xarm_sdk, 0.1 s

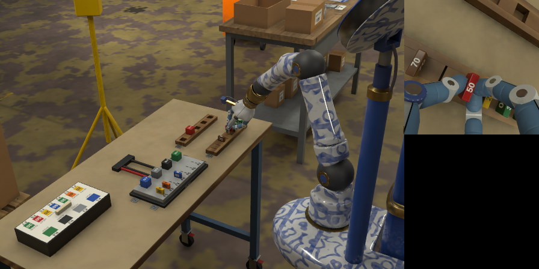R 551 -234 49, 55 -1 -83, -2 -100 0, 3, tips 0 -13 145, 5 5 143, -4 6 144. Base. Camera -268 1288 1023, 46 -73 -50, -86 -51 -3
arm.set_servo_cartesian([551.4, -234.2, 49.3, 179.9, -33.5, -1.0])
arm.set_gripper_position(16)
arm.move_thumb(0.0, -13.2, 144.8)
arm.move_index(5.4, 5.5, 143.4)
arm.move_middle(-4.2, 5.6, 144.0)
base.move(0.0, 0.0, 0.0)

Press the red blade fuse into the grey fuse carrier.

arm.set_servo_cartesian([552.6, -209.6, 70.1, 180.0, -33.5, -1.0])
arm.set_gripper_position(185)
arm.move_thumb(0.0, 14.5, 127.0)
arm.move_index(-23.6, -13.8, 115.4)
arm.move_middle(24.7, -14.7, 114.1)
